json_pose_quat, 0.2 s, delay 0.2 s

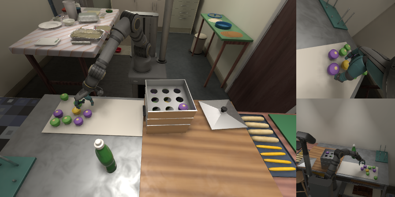R 493 -287 979, 0 0 -100, 39 -92 0, 38, tips 13 5 104, 13 73 105, 5 37 62. Base. Camera 959 38 1554, -69 2 -73, -2 100 4
{"arm": {"position": [0.493, -0.287, 0.979], "rotation": [0.001, -0.980, -0.201, 0.002], "gripper": 0.038, "thumb": [0.013, 0.005, 0.104], "index": [0.013, 0.073, 0.105], "middle": [0.005, 0.037, 0.062]}, "base": [0.000, 0.000, 0.000]}

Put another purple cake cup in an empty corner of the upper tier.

{"arm": {"position": [0.492, -0.296, 0.946], "rotation": [0.001, -0.981, -0.194, 0.002], "gripper": 0.037, "thumb": [0.013, 0.004, 0.104], "index": [0.013, 0.074, 0.105], "middle": [0.005, 0.037, 0.061]}}
